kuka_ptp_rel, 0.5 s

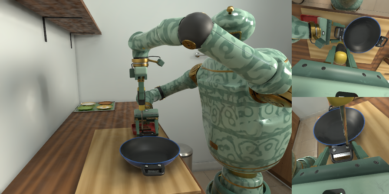R joints 59 54 -61 125 -108 52 -38, 442 -67 71, 14 81 -57, 99 -17 -1, 71. L joints 135 0 -103 80 -87 101 -147, 465 -66 238, -2 -2 -100, 20 98 -2, 29. Torso joints 223. Base. Camera 621 698 384, -22 -96 -19, -97 22 -1

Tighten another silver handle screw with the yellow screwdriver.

R: GRIP(61.2)
L: PTP_REL {A1 0.84, A2 -0.43, A3 -1.07, A4 -0.27, A5 1.17, A6 -0.67, A7 61.07}
L: GRIP(19.3)
